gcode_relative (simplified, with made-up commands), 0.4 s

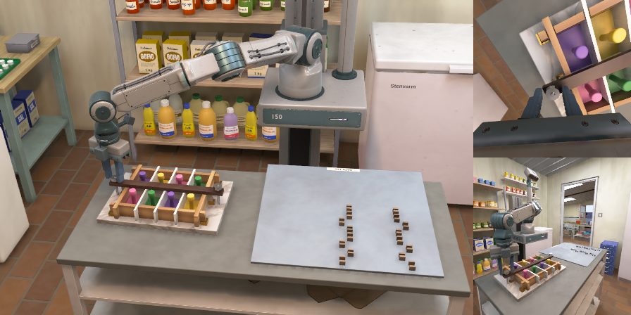R 532 -505 84, 0 0 -100, 37 93 0, 34. Base. Camera 1835 70 1009, -83 -14 -54, -15 99 -3

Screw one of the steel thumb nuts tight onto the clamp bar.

G91 G1 X-1.2 Y-1.2 Z6.2 A0.0 B0.0 C33.0 S33.7
